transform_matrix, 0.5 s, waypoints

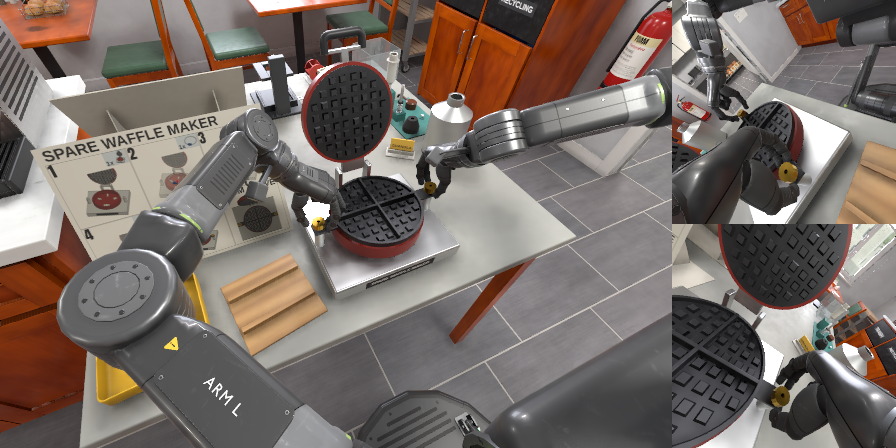R 529 -142 900, -1 -1 -100, 100 -6 0, 34, tips 15 22 124, 24 71 126, 6 71 125, -10 41 59, -22 40 54. L 531 134 901, 0 1 -100, 35 94 1, 33, tips 16 -23 124, 24 -71 126, 6 -71 125, -10 -42 59, -22 -40 54. Base. Camera 133 266 1394, 59 -25 -77, -39 -92 0
right matrix: 0.064 0.998 -0.005 0.529 0.998 -0.064 -0.008 -0.142 -0.009 -0.005 -1.000 0.900; gripper: 0.034; thumb: 0.015 0.022 0.124; index: 0.024 0.071 0.126; middle: 0.006 0.071 0.125; ring: -0.010 0.041 0.059; little: -0.022 0.040 0.054
left matrix: -0.936 0.353 -0.003 0.531 0.353 0.936 0.013 0.134 0.008 0.011 -1.000 0.901; gripper: 0.033; thumb: 0.016 -0.023 0.124; index: 0.024 -0.071 0.126; middle: 0.006 -0.071 0.125; ring: -0.010 -0.042 0.059; little: -0.022 -0.040 0.054
base: 0.000 0.000 0.000

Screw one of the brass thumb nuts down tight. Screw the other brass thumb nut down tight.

right matrix: -0.690 0.723 0.000 0.530 0.723 0.690 -0.002 -0.143 -0.001 -0.002 -1.000 0.901; gripper: 0.033; thumb: 0.015 0.023 0.124; middle: 0.006 0.070 0.125; ring: -0.010 0.041 0.065; little: -0.022 0.040 0.058
left matrix: -0.894 -0.449 -0.008 0.531 -0.449 0.894 0.006 0.134 0.005 0.009 -1.000 0.901; index: 0.023 -0.071 0.126; middle: 0.006 -0.071 0.126; ring: -0.010 -0.042 0.065; little: -0.022 -0.040 0.058
